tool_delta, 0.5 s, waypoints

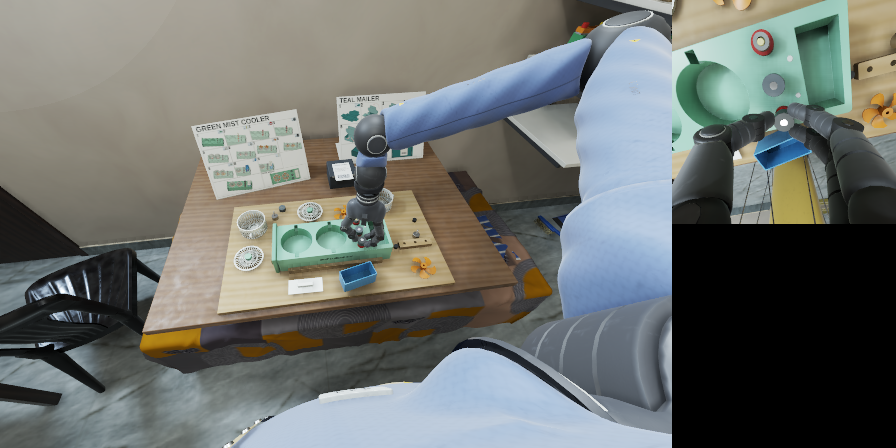R 83 667 500, 0 100 0, 98 0 -19, 16, tips 0 -23 176, 15 14 177, -15 18 177. Base. Head -18 50. Camera 1589, 0 77 64, 100 0 0

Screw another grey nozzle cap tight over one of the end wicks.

R498501502500500611485t500509497i500495498m500490496 B500500500 E499500
